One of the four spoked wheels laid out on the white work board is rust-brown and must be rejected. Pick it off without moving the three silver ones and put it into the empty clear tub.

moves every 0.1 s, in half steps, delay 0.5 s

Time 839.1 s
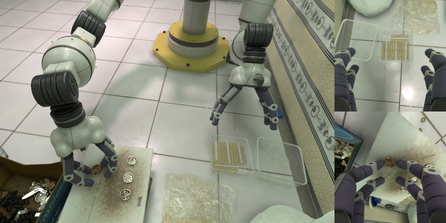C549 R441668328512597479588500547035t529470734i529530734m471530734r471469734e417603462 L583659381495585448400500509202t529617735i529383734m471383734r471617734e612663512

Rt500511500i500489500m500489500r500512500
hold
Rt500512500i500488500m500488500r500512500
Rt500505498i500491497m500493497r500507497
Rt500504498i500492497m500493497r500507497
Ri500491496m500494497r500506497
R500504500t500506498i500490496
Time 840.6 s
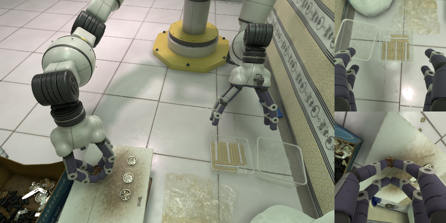C549 R441667329511597479588500547014t529481734i529520734m471511731r471489731e417603462 L583659381495585448400500509202t529617735i529383734m471383734r471617734e612663512

R527502540503532499500t500513495i500481492m500490496r500509496
R526504542503532499500i500480491r500510495
R525514539503532499500t500514494i500479491m500489495r500511495
R521526534503532499500t500515493i500478490m500488494r500512494
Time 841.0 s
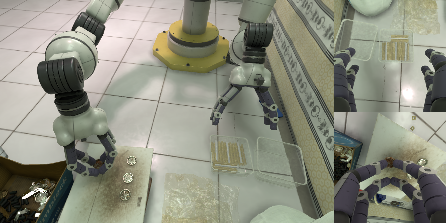C549 R443660332508597476594501533014t530481734i529520734m471511731r471489731e415605464 L583659381495585448400500509202t529617735i529383734m471383734r471617734e612663512

R516532527504524498500
R509532513t499516493i500476489m500486493r500514493
R502522504
Rt499518492i500474488m500484492r500516492
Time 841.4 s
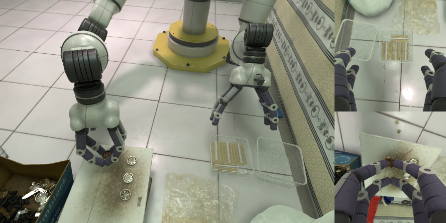C549 R449660341502597474600501509014t530481734i529520734m471510731r471490731e415614470 L583659381495585448400500509202t529617735i529383734m471383734r471617734e612663512

Rt500515493i500477490m500487494r500513494
Rt500512495i500482493m500492497r500508497
R502502501 Lt500499500i500501500m500501500r500499500
Rt500509496i500485494m500495498r500505498 L483498497500502500500t500488500i500512500m500512500r500488500
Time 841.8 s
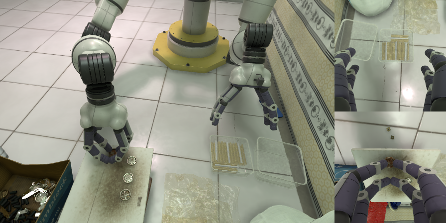C549 R451667345499597475600500495014t530481734i529520734m471510730r471490730e417620473 L583659381495585448400500509202t529617735i529383734m471383734r471617734e611663512

Rt500502498i500495497m500504501r500496501 L456498491497506501500i500512500m500512500r500488500
R500502500t500494500i500505499m500514503r500486503 L431494485497510501500t500490500i500511500m500511500r500489500
Rt499492501i500508501m500517504r500484504 L414490479496512502500t500494500i500511500m500511500r500489500e473488483
Rt499491502i500509502 L404486475495514504500t500495500i500511500m500511500r500489500e472484477
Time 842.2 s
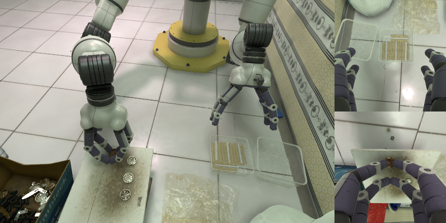C549 R451667346499597476600500495014t530481734i529520734m471510731r471490731e417620473 L583659381495585448400500509202t529617735i529383734m471383734r471617734e611663512

Ri500505501m500506501r500494501 L398484474493514503500t500495500i500511500m500511500r500489500e495484464
R500484500t500499500 L395484472493516503500t500493500i500511500m500511500r500489500e507484455
R500454500 L397484473495516504500t500492500i500511500m500511500r500489500e492480460
R492426502 L398482471494516506500t500492500i500511500m500511500r500489500e499478457
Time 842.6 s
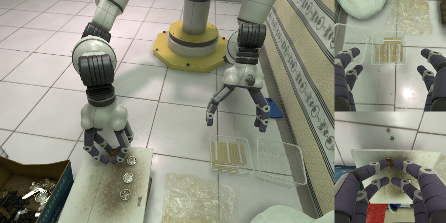C549 R452667346499597476600500495017t530478733i529521733m471519733r471481733e418620473 L572658379492585448401500514180t529603735i529397735m471397735r471602735e608662510

R484410507 L393482471493518507500t500492500i500511500m500511500r500489500e505478451
R463418517 L395486472494518506500t500491500i500511500m500511500r500489500e501476453
R438438527 L396486475496518507500t500491500i500512500m500512500r500489500e507474448
R418460536 L397484473493518507500t500490500i500512500m500512500r500488500e498472454
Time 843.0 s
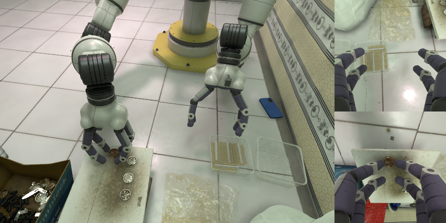C549 R452665346499597476600500495031t529471735i529528735m471528735r471472735e417620473 L550655373487583446403501524157t529595735i529412735m471412735r471588735e605658502

R410478542 L397488473493518507500t500490500i500512500m500512500r500488500e487472461
R405490542 L396488475493518507500t500490500i500512500m500512500r500488500e496468453
R402492543 L394488474494518506500t500491500i500512500m500512500r500488500e492464452
R404496544 L396490475494518506500t500489500i500512500m500512500r500488500e493458451
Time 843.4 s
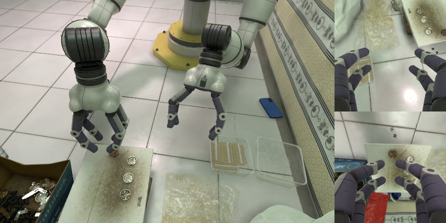C549 R446647348499597475600500495031t529472735i529528735m471528735r471472735e414614471 L526651366480581445406500534132t529583735i529426735m471426735r471574735e603652491

R404500544 L392496477495518508500t500489500i500512500m500512500r500488500e492458452
R404500544502500501500e420478552 L394500476493518507500t500488500i500512500m500512500r500488500e487460461
R407500543e419472553 L395504479493520507500t500488500i500512500m500512500r500487500e489456458
R404498544 L393510478493520507500t500488500i500512500m500512500r500487500e482456465
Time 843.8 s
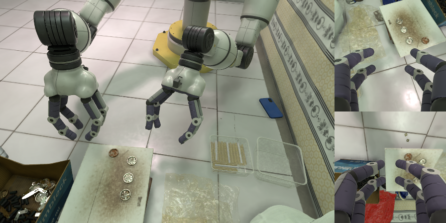C549 R427642357499597475600500495031t529472735i529528735m471528735r471472735e401614478 L504649360472579445410500544104t529571735i529441735m471441735r471559735e600644480

R409500544 L397520480495518508500t500487500i500506500m500506500r500494500e481454467
R417502538 L404534484495518508500t500487500i500505500m500505500r500496500e484460473
R434498530 L419540487493518507500t500497500i500502500m500502500e481474488
R458500518 L440544493494516506500t500493497i500513496m500513496r500487496e483492501
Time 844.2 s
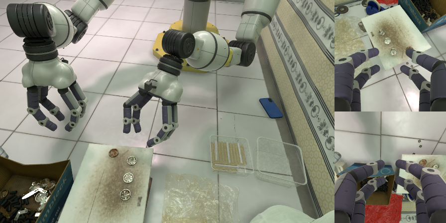C549 R406642366498597475600501495031t529472735i529528735m471528735r471472735e386613489 L480648355465576446416500555074t529556735i529456735m471456735r471544735e596633469

L460544501496514507500t500494500i500501500m500501500r500499500e497500501
L480526502t500490498i500511497m500511497r500489497e512504496
L494506499t500484495i500520493m500520493r500480493
L500502500499502502500t500501500i500495501m500495501r500505501
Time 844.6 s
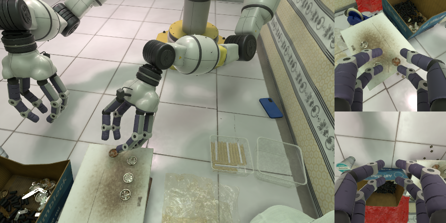C549 R388641375499597475600500496031t529472735i529528735m471528735r471472735e374610501 L458654351457573448423500564049t529539735i529465735m471465735r471535735e589621461

Lt500506503
L500500500
hold
L498504499
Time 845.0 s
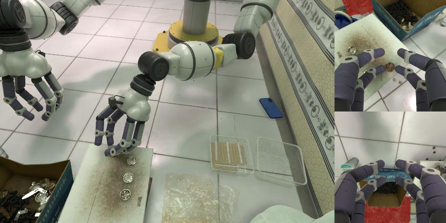C549 R384641377499597475600500496031t529472735i529528735m471528735r471472735e371610504 L450661351451571449428500569031t529531733i529475732m471475732r471526732e587618460

R500500500 L498506496
L499508494
L499510494e505492492
L498510496e509490486
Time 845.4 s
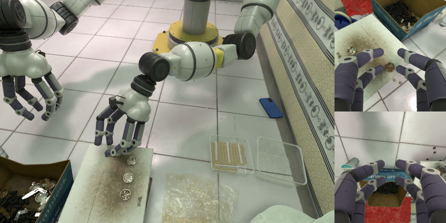C549 R384641377499597475600500495031t529472735i529528735m471528735r471472735e371610503 L450661351451571449429500570040t529533735i529468734m471468734r471533734e587619460

L499510497e509492489
L500512500e508494491
L500512500
L500510500
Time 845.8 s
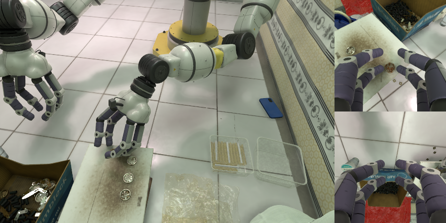C549 R384641377499597476600500495031t529472735i529528735m471528735r471472735e371610503 L450663350451571450429500570041t529534735i529467734m471467734r471533734e587619460

L500500500
hold
Lr500501501
hold
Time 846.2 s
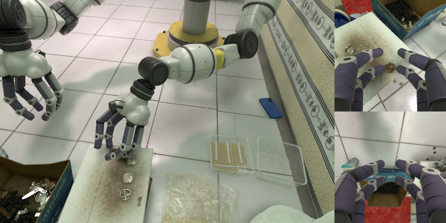C549 R384641377499597476600500495031t529472735i529528735m471528735r471472735e371610503 L449665350451571449428500570041t529534735i529467734m471467734r471533734e588617458

Lr500502501
hold
Lt500497499i500501500m500501500r500499500
Lt500487500i500511500m500511500r500488500
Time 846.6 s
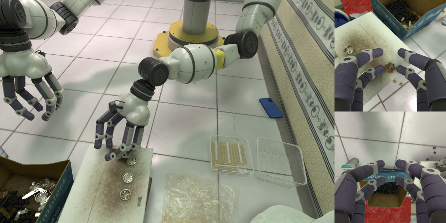C549 R384642377499597476600500495031t529472735i529528735m471528735r471472735e371610503 L449665350451571449428500570041t529534735i529467734m471467734r471533734e588617458

hold
Lt500488500i500511500m500511500r500488500
Li500505500m500499500r500500499
Lt500497500i500504500r500501499
Lt500499500i500501500m500504499r500495499
Lt500496498i500505498m500510498r500489498
Li500505498
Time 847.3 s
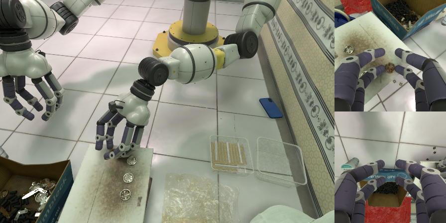C549 R384641377499597476600500495031t529472735i529528735m471528735r471472735e371610503 L449665350451571449429500570023t529523735i529475734m471474734r471525735e588617458

Li500505498m500509497r500491497
Lt500498500i500504499m500509497r500491497
Lt500498499i500504498m500510496r500489496
Lt500497499i500504499m500512496r500488496
